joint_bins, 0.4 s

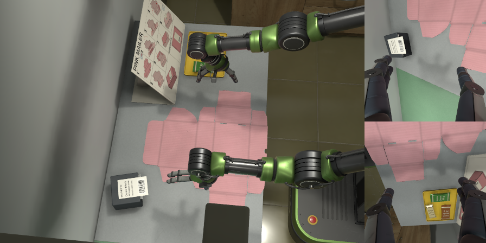R joints 0 54 22 0 -116 0, 658 -226 174, 0 0 -100, 100 0 0, 126, tips 0 -75 146, 12 74 147, -12 74 147. L joints 0 36 57 0 -105 0, 724 219 184, 48 0 -88, -88 0 -48, 126, tips 0 75 145, 12 -74 147, -12 -74 147. Torso joints 748. Base. Camera 594 726 1831, 10 -41 -91, -99 -11 -6

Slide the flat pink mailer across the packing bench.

128 118 149 128 117 127 255 128 128 128 128 128 128 128 128 128 128 126 132 128 126 128 255 128 128 128 128 128 128 128 128 128 128 128 128 128
